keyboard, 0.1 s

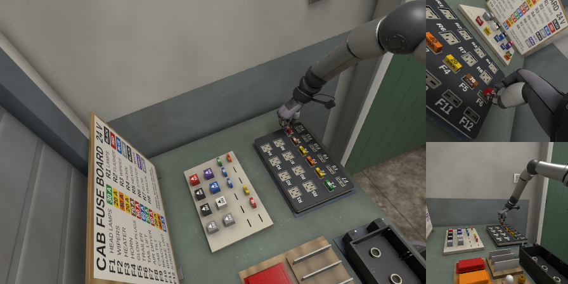R 142 668 572, 0 100 0, -95 0 -31, 0, tips 13 31 104, 13 48 106, 5 37 55, -8 36 48. Base. Camera 737, -15 77 63, 98 19 0

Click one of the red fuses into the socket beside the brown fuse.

> f2
